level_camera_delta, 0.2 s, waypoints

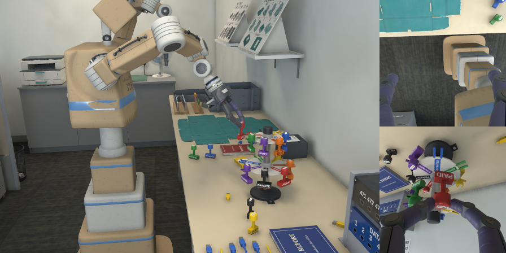R 172 378 1261, 55 80 -25, 42 0 91, 18, tips 0 -18 146, 0 17 146. L -123 222 1816, 0 100 0, 9 0 -100, 126, tips 0 75 146, 0 -74 147. Base. Camera 635, -1 29 96, 100 3 0

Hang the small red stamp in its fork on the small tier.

R507504497500499500485t500509497i500487495 L500500500 B500500500
